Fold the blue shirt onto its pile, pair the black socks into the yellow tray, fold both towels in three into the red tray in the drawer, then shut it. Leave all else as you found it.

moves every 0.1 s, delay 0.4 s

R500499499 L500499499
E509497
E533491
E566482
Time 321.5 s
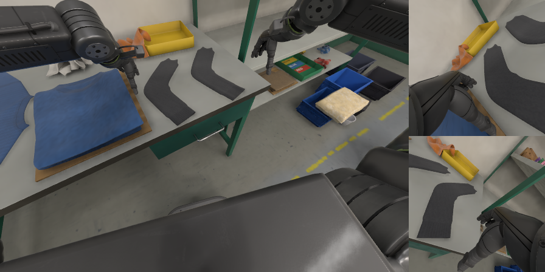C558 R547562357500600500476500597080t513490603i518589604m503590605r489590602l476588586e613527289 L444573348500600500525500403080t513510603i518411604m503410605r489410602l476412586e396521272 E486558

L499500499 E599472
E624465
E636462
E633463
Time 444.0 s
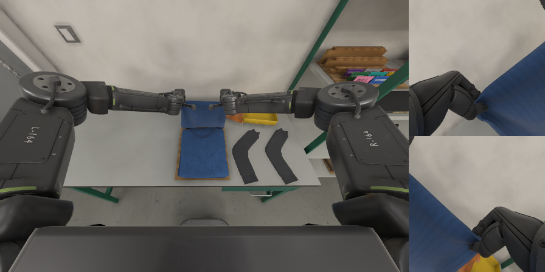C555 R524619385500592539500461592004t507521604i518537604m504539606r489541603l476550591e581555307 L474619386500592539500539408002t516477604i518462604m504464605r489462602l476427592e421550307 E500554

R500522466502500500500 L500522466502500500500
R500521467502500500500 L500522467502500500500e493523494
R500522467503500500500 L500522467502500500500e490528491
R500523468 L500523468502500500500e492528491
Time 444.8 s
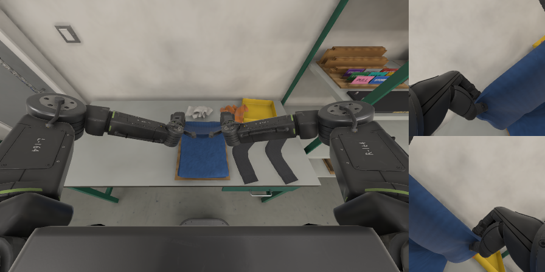C555 R524632365500590543500457590004t507521604i518537604m504540606r489541603l476550591e587565302 L474632365500590544500544410002t516477604i518462604m504464605r489462602l476427592e414561303 E500554

R500527471503500500500e506539480 L500527470e492542476
R501527470e508543475 L500527470503500500500e493542474
R501527470503500500500e507541473 L501527470e494540472
R501527470e506540471 L500527470503500500500e496539470
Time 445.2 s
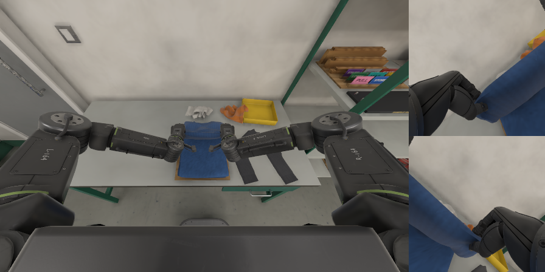C555 R524641355500589546500454589004t507521604i518537604m504540606r489541603l476550591e587573301 L474641355500589546500546411002t516477604i518462604m504464605r489462602l476427592e412572300 E500554

R500527470503500501500e504538469 L500527470503500500500e496537469
R501527470503500501500e504537467 L499527470e498535467
R501526470503500500500e502535465 L500526470503500500500e499533466
R501525470e501532465 L500525470e500531465
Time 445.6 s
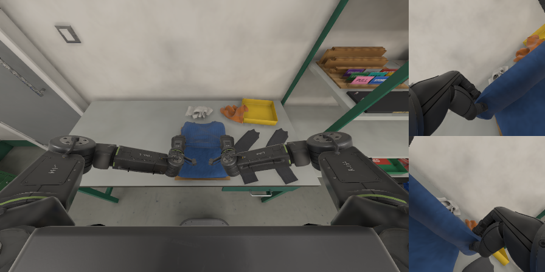C555 R524651344501588548500452588004t507521604i518537604m504540606r489541603l476550591e589586293 L474651344500587549500549413002t516477604i518462604m504464605r489462602l476427592e410586291 E500554

R500521474502500500500e500527468 L500521474502500500500e501526468
R500517479e500521474 L500517480e501520474
R500510488e500513483 L500510488e501512483
R500505494 L500505494
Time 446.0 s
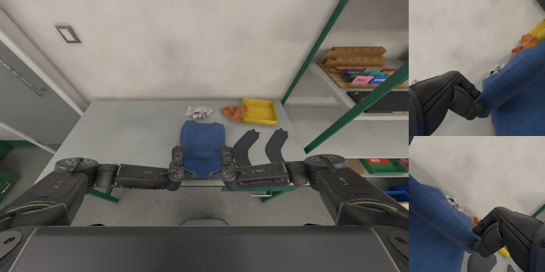C555 R524659336500586551501449586004t508521604i518537604m504540606r489541603l476550591e590598283 L474659336500586551500551414002t516477604i518462604m504464605r489462602l476427592e409598281 E500554

hold
R500500499501500500500
L500499498501500500500
R500499498 L500499498
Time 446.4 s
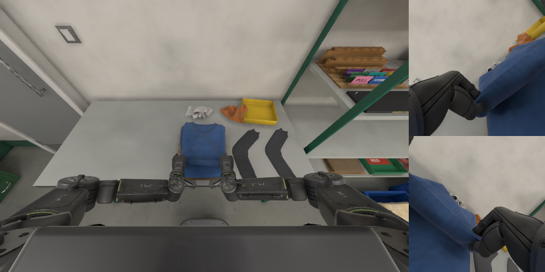C555 R524667328500585552500448585004t508521604i518537604m504540606r489541603l476550591e591606274 L474667328500585552500552415002t516477604i518462604m504464605r489462602l476427592e409606272 E500554

hold
hold
hold
hold
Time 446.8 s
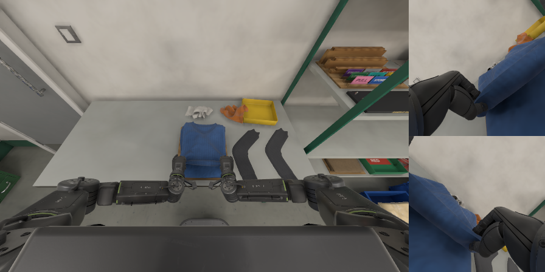C555 R524667327500585553500447585004t508521604i518537604m504540606r489541603l476550591e590607273 L474667327500585553500553415002t516477604i518462604m504464605r489462602l476427592e409606271 E500554

hold
R500501497 L500501496
R500504495e500504494 L500504493e500504493
R500508492e499507489 L500508489e501508486
R500511489e499509486 L500510486e501511481
R500512487499500500500e499510484 L500512484499500500500e501512478
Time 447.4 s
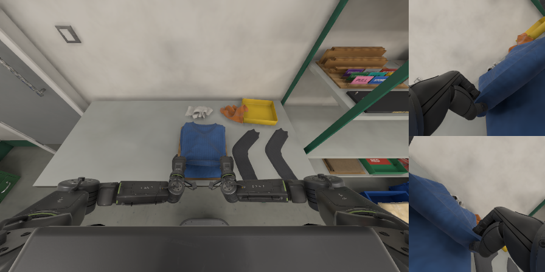C555 R524667327500585553500447585004t508521604i518537604m504540606r489541603l476550591e590607273 L474667327500585553500553415002t516477604i518462604m504464605r489462602l476427592e409606271 E500554

R500513487498500500500e499510482 L500513485498500500500e502511478
R501511489497500500500e499509483 L500512487497500500500e502509482
R501510491e500507486 L500510490497500500500e501507486
hold
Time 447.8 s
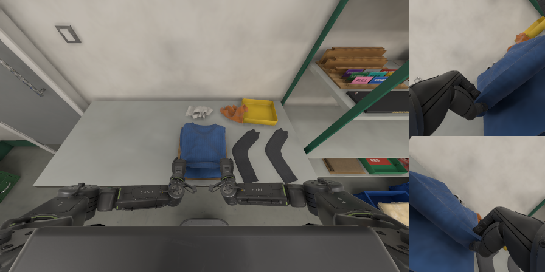C555 R524670325500585553500447585004t508521604i518537604m504540606r489541603l476550591e590609270 L474670324500585553500553415002t516477604i518462604m504463605r489462602l476427592e409609267 E500554

hold
R500502497 L500502497
hold
hold
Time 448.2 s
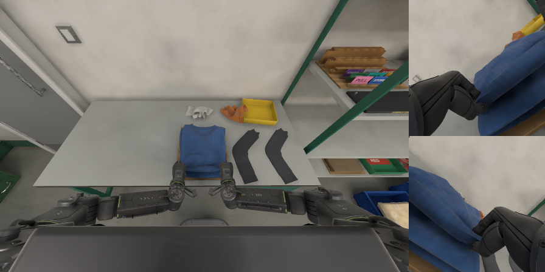C555 R524674322500586550500450586005t508521604i518538604m504540606r489541603l476550591e590612265 L474673320500586551500551414003t516477604i518461604m504462605r489462602l476427592e410612261 E500554

Rt508534486 Lt501469487
R501502498499500500500t507530489i498488494m500493495r500501499l500502501 Lt500473489i498513493m500505496r499496501l500498499
Rt506514497i500506501m499508500r500508500l499510502 Lt498489497i500495500m499490500r498486502l501500500
Rt505495501i501524502m500519500r499521500l500516501 Lt497508501i500477502m499478501r498473502l501502500
Rt504488501i500528502m500524500r500521500l500515500 Lt497514501i500477501m500474501r500472501
R500500500t503484501i499523499m501521499r501516499l501511499 Lt498517501i499475499m501477499r501483499
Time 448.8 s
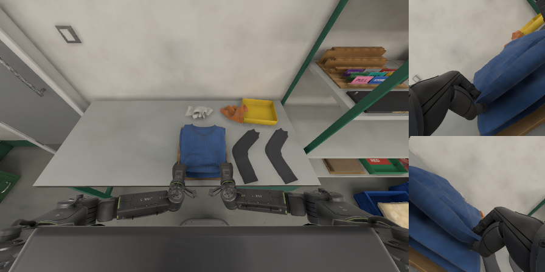C555 R524674321500586551500449586005t508521604i518538604m504540606r489541603l476550591e590612264 L474674320500586551500551414003t516477604i518461604m504462605r489462602l476427592e410612260 E500554

Rt502486500i499513498m501515498r501508499l501506499 Lt499510500i499487499m501487499
Rt501487499i500504498m501505499r501506499 Lt499508499i500494499m500495499r501498499l500499499
Rt501489499i500501500 Lt500507499m499500500
Rm500498501 Lt500506500i500501500m500501500l500500499
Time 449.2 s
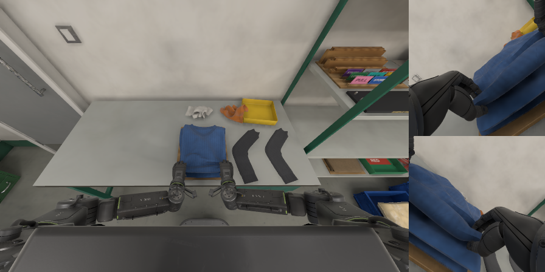C555 R525674321500587550500450587030t512519604i518561607m503561606r489561603l476566592e590612264 L474674320500587550500550413030t513482605i518440606m503439606r488436604l476429593e410612260 E500554

Rt500491500 Li500501500
Rt500501501i500497500r500495500l500495500 Ll500501500
Rt500508501i500495500m500499500
Rt500511500i500494500m500498500l500495500
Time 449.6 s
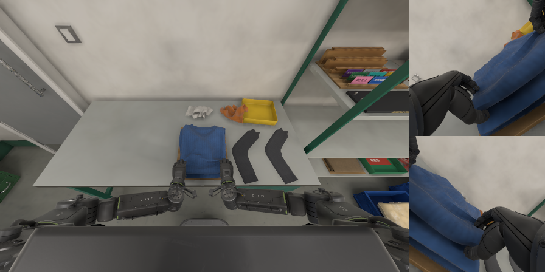C555 R525674321500587550500450587045t513511603i518569605m504569605r490568602l477570592e590612264 L474674320500587550500550413045t512489604i518431605m503431605r489432603l477429592e410612260 E500554

Rt500508499m500498499r500497500l500497500
Ri500496499m500496499r500496500l500496500
Rt499501500i500497500r500495500l500495500
Rt499499501i500499500
Rr500497500l500497500
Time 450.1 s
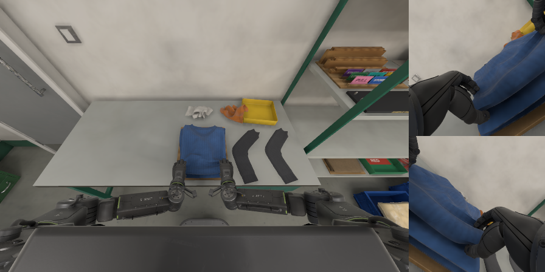C555 R525674321500587550500450587037t513516604i518564605m504567605r490564602l477566592e590612264 L474674320500587550500550413045t512490604i517432605m504432605r489432602l477430592e410612260 E500554

R500499500m500498500r500498500l500498500
Ri500499500r500498500
Rl500498500 Lt500504501
R500500500r500498500
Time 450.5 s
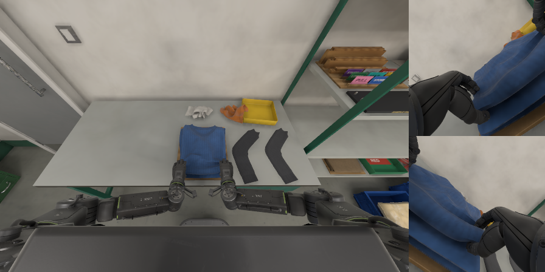C555 R524674321500587550500450587030t513520604i517561605m504564605r490560602l477561592e590612264 L474674320500587550500550413045t512490604i517432605m504432605r489432602l477430592e409612260 E500554

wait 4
R500499499497500500500 L500501499498500500500
R500498498494500500500e503499496 L500500498495500500500
R500497496490500500500e506499493 L500499496490500500500
R500497493487500500500 L500498494487500500500t500506499
R500496490485500500500 L500497491485500500500
R500496488484500500500 L500496489484500500500t500502499i500501500r500501500l500502500
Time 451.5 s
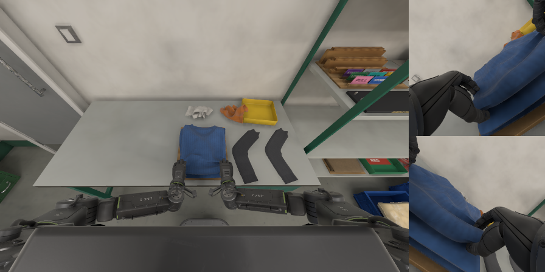C555 R524674321500587549500451587030t513518604i517560605m504562604r490555602l476557592e590612264 L474674320500587549500549413044t513489605i517432605m504432605r489432602l477430592e409612260 E500554

R500497484484500500500 L500496485484500500500t501492500i500504500m500502500r500505500l500506500
R500498479486500500500 L500497481486500500500t500497500i500500501m499500500r500499500l500499500
R500498474487500500500 L500498477487500500500t500495500i500502500m500501500r500502500l500502500
R500498471488500500500 L500498474488500500500t499500500i500498500m500499500r500497500l500496500
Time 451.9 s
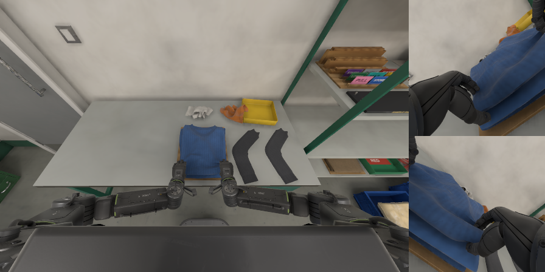C555 R524674320500592539500461592030t513518604i517560605m504562604r490555602l476557592e592612262 L474674318500592539500539408048t512492605i517432605m504432605r489432602l477430592e408611261 E500554

R501497475489500500500t500497500i500503500m500501501r500508500l500508500 L500498478489500500500
R501497482491499500500t500492500i500509500m500506501r500513500l500513500 L500497484491501500500t500501500
R503494490494500500500i500509500 L498494492494501500500e494494504
R505491496i500505500l501506500 L495490496e492492504
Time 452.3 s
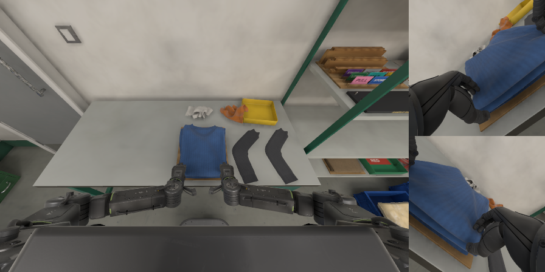C555 R524673312500598520500480598030t513518604i517560605m504562605r490555602l476557592e594610262 L474673311500598521500521402044t513489604i517433606m503432605r489433603l477432592e405609261 E500554

R509485499 L491485498
R512480499e514487503 L489480499
R515475499 L486475499
R517472499 L484472499
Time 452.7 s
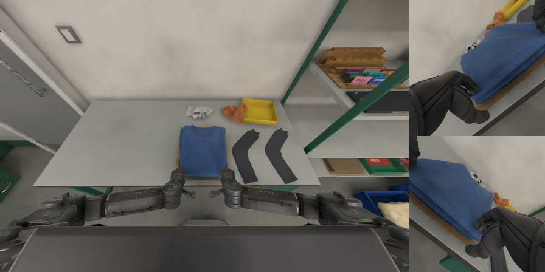C555 R525673306500599510500490599038t512514605i517565605m504565605r490564602l476567592e596609261 L474673306500599510500510401044t512489604i517432605m503432605r489432603l476430592e403608261 E500554

R516474499 L485474499500499500500
R513478500 L487479500
R508487500 L492487500
R504494499
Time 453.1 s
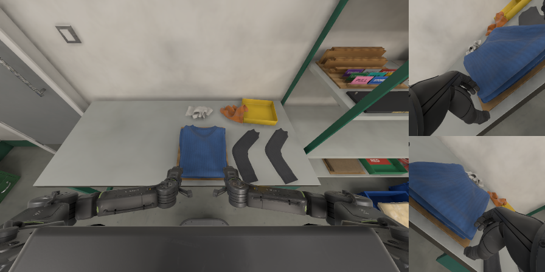C555 R528666305500600509500491600045t512511604i518568605m504568605r490568602l477570592e600606261 L471666305500600509499509400045t512490604i517432605m503432605r489432603l476430592e399604261 E500554

L499497499
hold
R500499499 L500499499
hold
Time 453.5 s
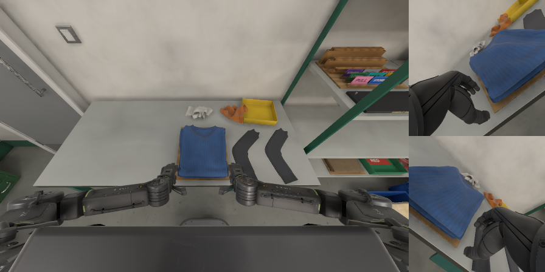C555 R533659305500600509500491600045t512510604i518568605m504568605r490568602l477570592e605601261 L466659305500600509500509400045t512490604i517432605m503432605r489432603l476430592e394600260 E500554

hold
hold
L500500500
hold
L500500500
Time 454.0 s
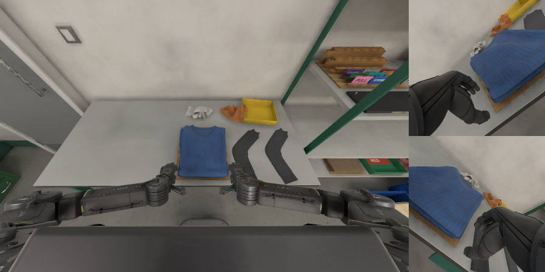C555 R533658305500600509500491600045t512510604i518568605m504568605r490568602l477570592e606601260 L466658305500600509500509400045t512490604i517432605m503432605r489432603l476430592e394599260 E500554

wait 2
B500497500
B501490500
B502478500
B503467500
B504456500
B504448500
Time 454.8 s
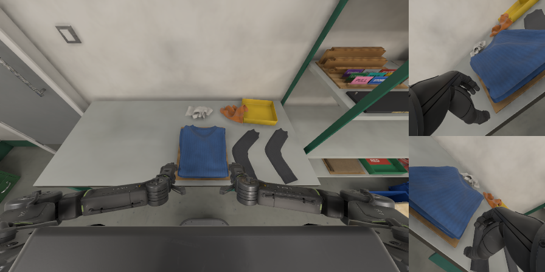C555 R533658305500600509500491600045t512510604i518568605m504568605r490568602l477570592e606601260 L466659305500600509500509400045t512490604i517432605m503432605r489432603l476430592e394599260 E500554

B505442500
B505439499
L499500499 B505438499
B505439500
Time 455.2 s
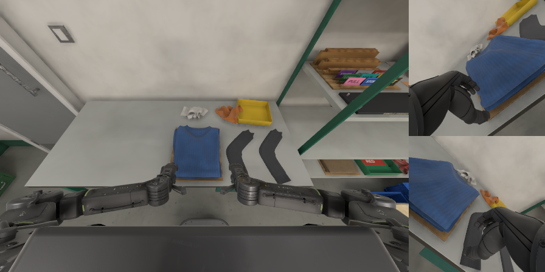C555 R534658305500600509501491600045t512510604i518568605m504568605r490568602l477570592e608601260 L467659305500600509500509400045t512490604i517432605m503432605r489432603l476430592e396600260 E500554

B505441500
B505446500
B504454500
B503463500
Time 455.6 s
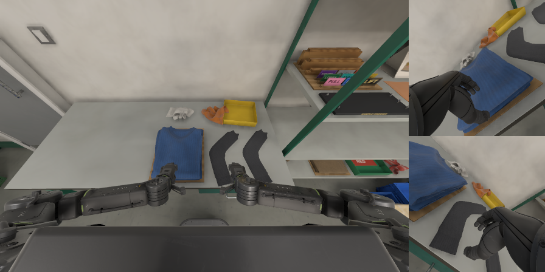C555 R533658305500600509501491600045t512510604i518568605m504568605r490568602l477570592e606601260 L466659305500600509500509400045t512490604i517432605m503432605r489432603l476430592e394599260 E500554

B502473500
B501484500
hold
hold
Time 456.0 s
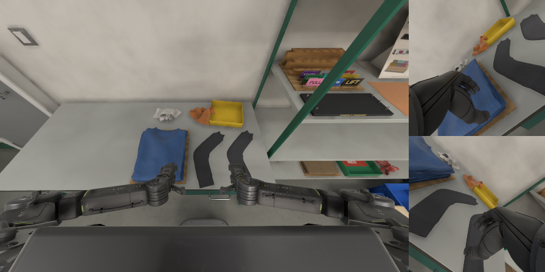C555 R533659305500600509501491600045t512510604i518568605m504568605r490568602l477570592e604601260 L465658305499600509500509400045t512490604i517432605m503432605r489432603l476430592e392599260 E500554

hold
hold
hold
R500499508500501500500t500499500i500501500m500502500r500501500l500501500 L505498499500503500500t500501500i500498500m500499500r500498500l500499500
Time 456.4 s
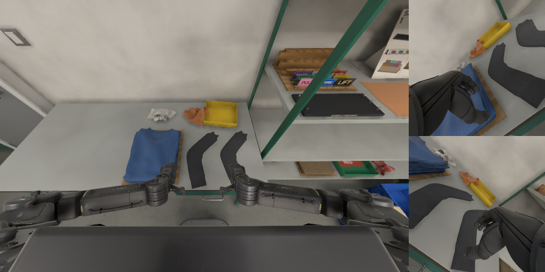C555 R532658305500600509500491600045t512510604i518568605m504568605r490568602l477570592e604601260 L465659305500600509500509400045t512490604i517432605m503432605r489432603l476430592e392599259 E500554

R496497519499503500500t500498500i500502500m500503500r500503500l500503500 L508497500500506500500t500502500i500497500m500498500r500497500l500498500
R491495534499506500500 L513495500499510500500
R488493545499508500500t500498500 L517493501498513501500
R486492553499509501500i500501500e474504531 L520492501498516501500
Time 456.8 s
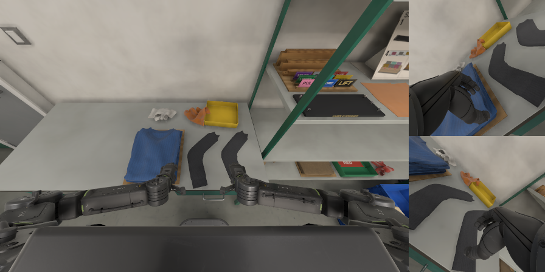C555 R534658305500600509501491600045t512510604i518568605m504568605r490568602l477570592e607601260 L466659305500600509500509400045t512490604i517432605m503432605r489432603l476430592e395599260 E500554

R486491555499509501500 L521492501498517501500
R486491555498509501500 L522492501499517501500
R486491555498509500500 L522491501499517500500
R486491555499509500500 L522491500498517500500
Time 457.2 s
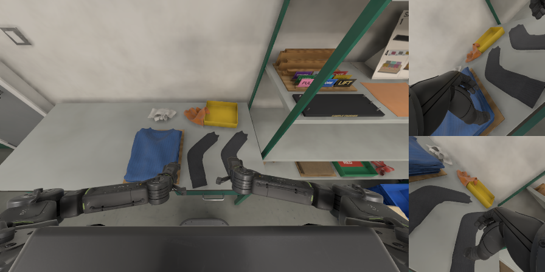C555 R532658313500600508505492600048t512509604i518570605m504570605r490571602l477573592e601603266 L469658306500600508493508401049t512491604i518430605m503430605r489429603l476428592e395599262 E500554

R486491555499509500500e465496532 L521492500498517500500
R486491555499509501500e463493532 L521492501498517500500
R486491556499509501500e461490531 L522492501498517501500
R487491556499509501500 L522491501498516501500
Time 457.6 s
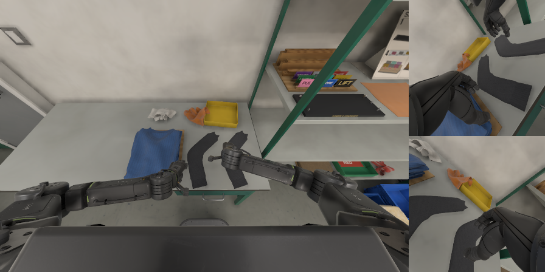C555 R526655334500600505517495598050t512508605i518570605m504570605r490571602l477573592e591604276 L477655306500600506471506404049t512491604i518430605m503430605r489429603l476428592e396599266 E500554

R487491555499509500500 L522491501498516501500
R487491555499509500500 L522491501499517500500
R487492553499509500500 L521492501499516500500e510492521
R488493546500508501500 L518493500499514500500
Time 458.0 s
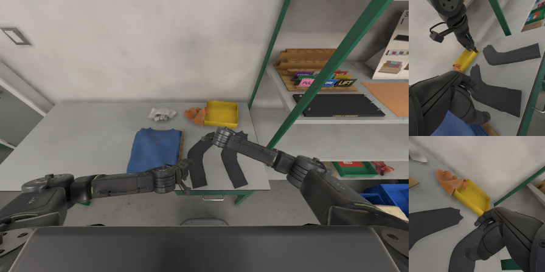C555 R522652352500600503527498596050t512508605i518571605m504570605r490571602l477573592e579602287 L484652306501600503453503412049t512491604i518430605m503430605r489429603l476428592e399597271 E500554

R491494535500506500500 L514495500499511500500
R496495521 L509496499499507500500
R499497509
hold
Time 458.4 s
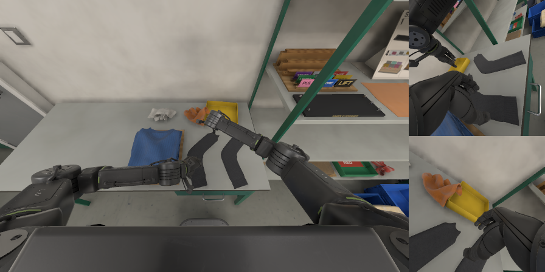C555 R518650369500600500536500593050t512508605i518571605m504570605r490571602l477573592e563597296 L490650307500600502439501421049t512491604i518430605m503430605r489429603l476428592e402596277 E500554

hold
hold
hold
R500501499 L501501500
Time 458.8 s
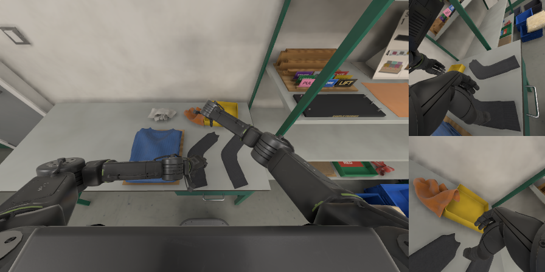C555 R515648381500600499542501591050t512508605i518571605m504570605r490571602l477573592e553592300 L495648307500600500430500429049t512491604i518430605m503430605r489429603l476428592e404594280 E500554

R501505499e499504501 L501506499e501506501
R501513498e500512501 L501513499e501514501
R501521499e500520501 L500522499e500522501
R501528499e498526500 L500528499e501527500
R501532499e496528500 L500533499e501530499
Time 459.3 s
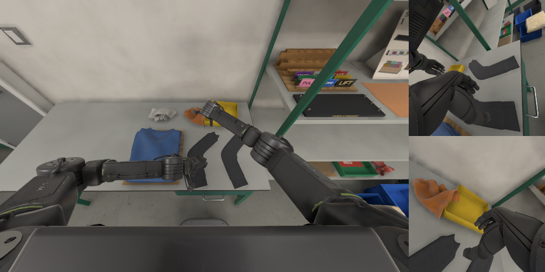C555 R515649381500600500542500591050t512508605i518571605m504570605r490571602l477573592e552592300 L495648307500600500429500429049t512491604i518430605m503430605r489429603l476428592e404594281 E500554

R500531499e497528499 L500531499e501529499
R500529498e497528500 L501530499e501529500
R500527499e498527500 L501528499e501528501
R501527499e498527500 L501528499e501528501
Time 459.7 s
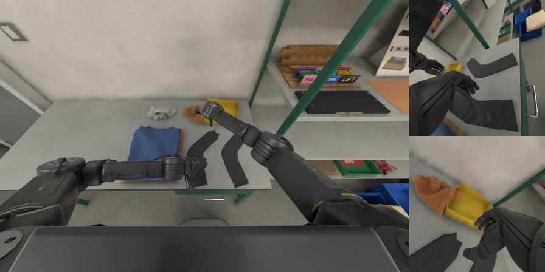C555 R515649381500600500542500591050t512508605i518571605m504570605r490571602l477573592e552591300 L495649307500600500429500429049t512491604i518430605m503430605r489429603l476428592e404594281 E500554

R501526499e499527500 L500526499e500527501
R501527499e499527500 L500527499e500527500
R501527498e499527500 L500527499e500527501
R500526499e498527500 L501527499e501527501
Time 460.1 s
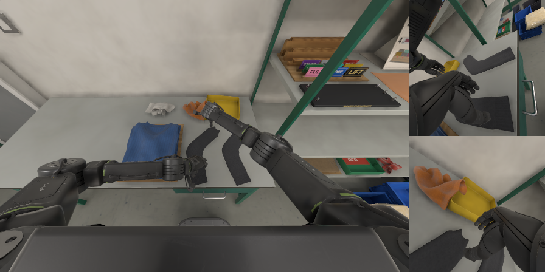C555 R515650381500600500542500591050t512508605i518571605m504570605r490571602l477573592e552593300 L495650307500600500429500429049t512491604i518430605m503430605r489429603l476428592e404596280 E500554

R500523499e500526501 L501524499e500526501
R500518499e501524501 L501518499e500523502
L500510499
hold
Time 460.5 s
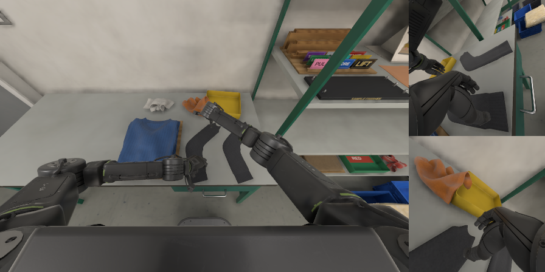C555 R515650381500600500542500591050t512508605i518571605m504570605r490571602l477573592e552592300 L495650307500600500429500429049t512491604i518430605m503430605r489429603l476428592e404594280 E500554

hold
R501500498
hold
hold
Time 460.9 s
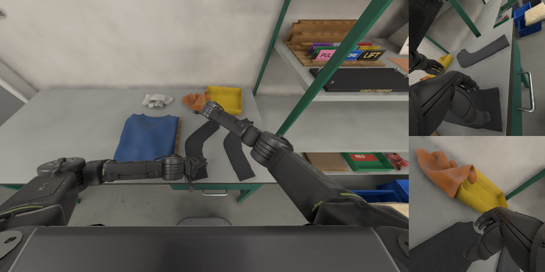C555 R515648381500600500542500591050t512508605i518571605m504570605r490571602l477573592e552591300 L495648307500600500429500429049t512491604i518430605m503430605r489429603l476428592e404594281 E500555

hold
R501502499 L501502499
R500504499 L500505499
R500507499 L500508499
R500509499 L500511499
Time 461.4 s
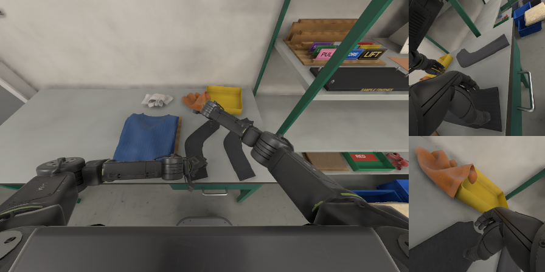C555 R515648381500600500542500591050t512508605i518571605m504570605r490571602l477573592e552591300 L495648307500600500429500429049t512491604i518430605m503430605r489429603l476428592e404594281 E500554

R500511498 L500512499
R500511498 L500512499
R500509499 L500510499
R500507499 L500508500
